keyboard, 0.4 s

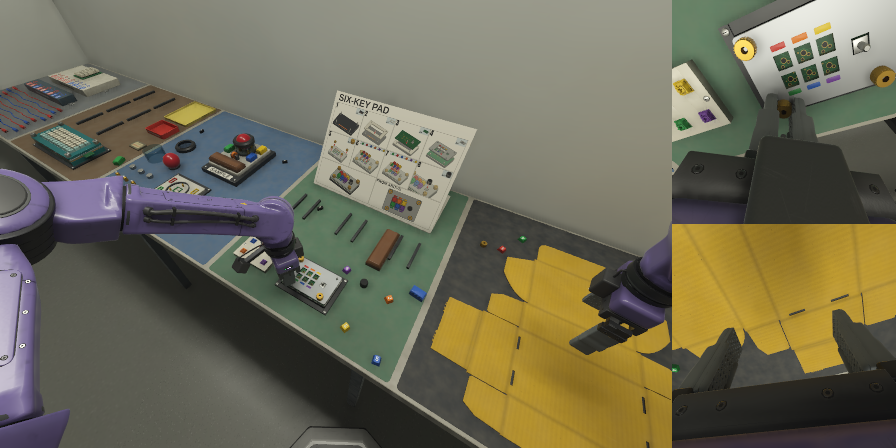R 446 484 197, 0 100 0, -66 0 -75, 94. L -119 599 357, 0 100 0, 45 0 -89, 15. Base. Camera 638, 0 75 66, 100 0 0

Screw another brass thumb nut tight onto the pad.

L> e49 x6
